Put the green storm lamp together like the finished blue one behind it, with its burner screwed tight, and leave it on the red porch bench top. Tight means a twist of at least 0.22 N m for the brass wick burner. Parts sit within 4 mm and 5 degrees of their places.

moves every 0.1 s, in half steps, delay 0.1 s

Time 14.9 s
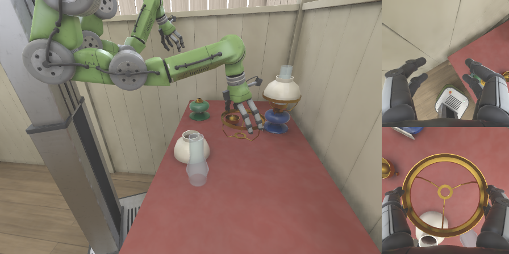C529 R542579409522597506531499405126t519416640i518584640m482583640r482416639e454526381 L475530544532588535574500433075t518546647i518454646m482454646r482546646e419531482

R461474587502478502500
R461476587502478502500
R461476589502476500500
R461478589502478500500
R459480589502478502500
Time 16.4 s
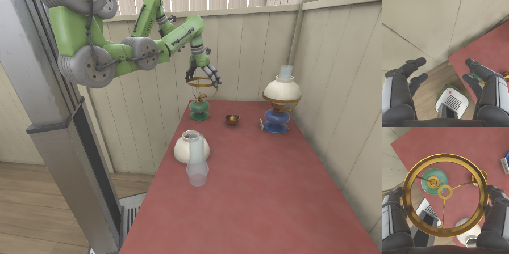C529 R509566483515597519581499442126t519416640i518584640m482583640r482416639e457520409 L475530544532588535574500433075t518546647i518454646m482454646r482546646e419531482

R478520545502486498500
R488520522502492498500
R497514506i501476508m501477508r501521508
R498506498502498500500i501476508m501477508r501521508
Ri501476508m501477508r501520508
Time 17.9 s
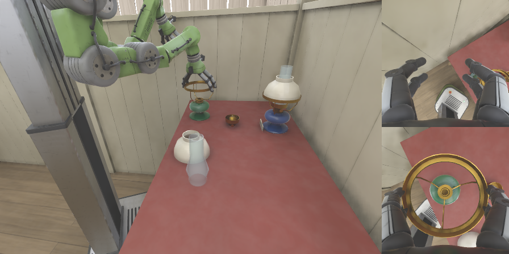C529 R507575490514596523585500448126t518416640i518583640m482583640r482415639e457525411 L475530544532588535574500433075t518546647i518454646m482454646r482546646e419531482

R498514498
R498508498t499518507i501477508m501477508r501520508
R498502498
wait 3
Rt499513506i501483507m501483507r501515507
Rt500504502i500494503m500494503r500505503
Rt500500499i500501500m500501500r500499500
Rt500499499i500501499m500501499r500499499
Rt500498499i500501499m500501499r500499499
Rt500498498i500502498m500501498r500499498
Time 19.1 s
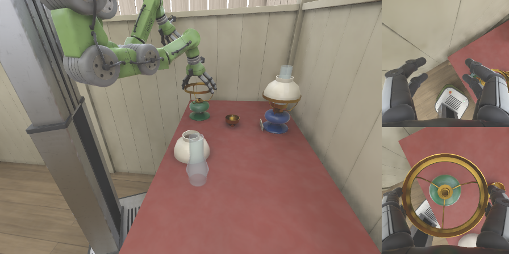C529 R507577490514596523585500448126t518413638i518586639m482586638r482412637e457525411 L475530544532588535574500433075t518546647i518454646m482454646r482546646e419531482

Rt500494495i500506496m500506497r500494497
Rt500488490i500514491m500516491r500485491
Rm500513493r500488493
Ri500508495r500494496
Rt500498499 L501502496
L510502491
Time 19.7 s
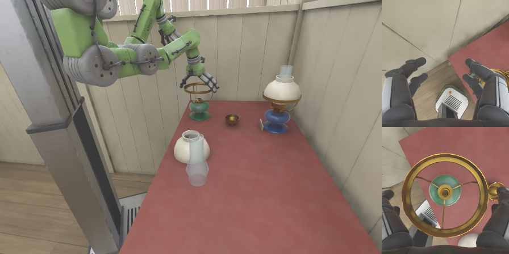C529 R507577490515596523585500448126t518401628i518599631m482600631r482400630e457525411 L475530544532588535574500433075t518546647i518454646m482454646r482546646e419531482

R498498498 L525500484498502502500
R499488496 L547500473497504506500
R497476493 L567502462497504508500
R495460491 L579506450495504507500
R494450489502502498500 L584510445495504507500
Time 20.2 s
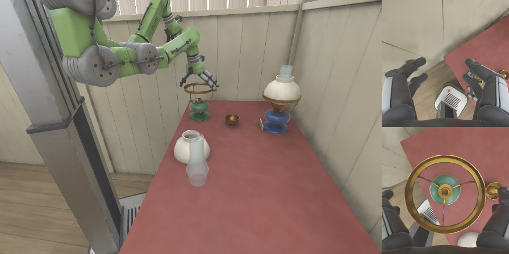C529 R506573490515596523585499448126t518401629i518600630m482600630r482400630e456523410 L487531538529590532572502431075t518546647i518454646m482454646r482546646e426527483

R488466484512502490500 L585512441495506507500e550478502
R483488481519504483500 L581516438495506507500e553480501
R479506478526506480500e477520470 L578522434493506507500e551484496
R480516476528506478500e477512468 L576526431493506505500e552486492
R480524474531506475500e474512461 L572534431493506505500e548490490
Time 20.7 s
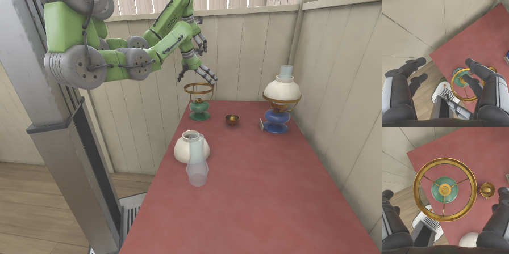C529 R503567486527589536583497444126t518401629i518600630m482600630r482400630e446529396 L510535521522594525569503427075t518546647i518454646m482454646r482546646e440522482

R478528474532506475500 L567538428493506507500e543488485
R478530474534504475500 L561544427493506507500e539486482
R478532476532504477500e473528455 L557546424493506505500e533484481
R479534478530504477500 L553550426493506505500e530480481
R478538476532504477500 L548556427493506505500e528476480
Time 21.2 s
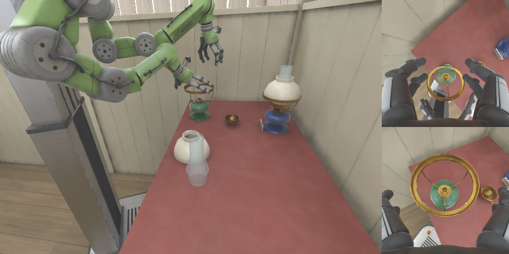C529 R499574481547568556579496439126t518401629i518600630m482600630r482400630e434538374 L528546501516597518564504424075t518546647i518454646m482454646r482546646e450518477

R476542474530504477500e482522459 L543562426493506507500e528482480
R478544474530504477500 L540562428491506505500
R474552471532502477500 L536568429491506505500
R472556473532502479500 L532572430493506505500
R474560475530502481500 L527572435493506505500
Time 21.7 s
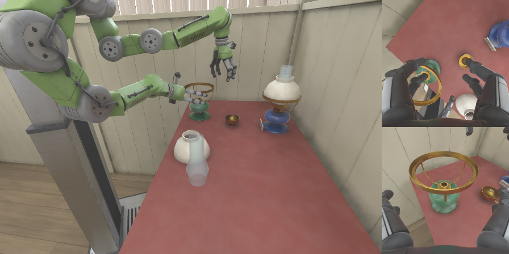C529 R493584474561538569576497435126t518401629i518600630m482600630r482400630e428548358 L539564481509599511560504420075t518546647i518454646m482454646r482546646e459517471

R476564476525502482500 L524572443491506505500
R479556482519500485500 L521576447491506505500
R487542492514500490500 L518584450491506505500
R494526497 L515588460491506505500
L511586471491504503500
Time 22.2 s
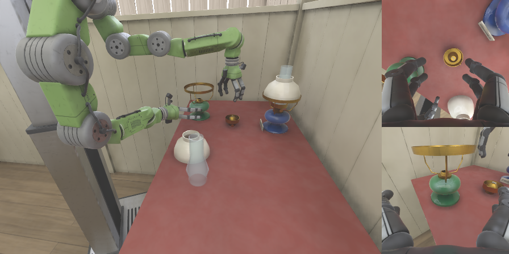C529 R489597469565517574575500434126t518401629i518600630m482600630r482400630e429558354 L545585465502600504555502417076t518546647i518454646m482454646r482546646e468520467

L507568483494504501500e519518497
Re498502498 L503546492496502501500e512516500
L500524500e506506503
L498508502498500498500
hold
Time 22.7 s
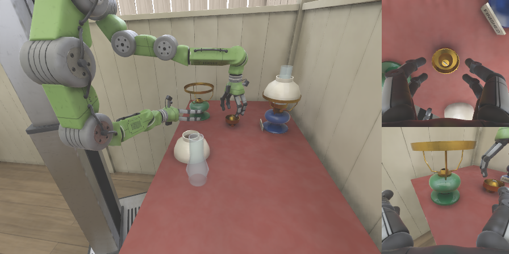C529 R489597469565517574575500434126t518401629i518600630m482600630r482400630e429559354 L547598462499600500553501415076t518546647i518454646m482454646r482546646e471523466

hold
hold
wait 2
L500502502
hold
hold
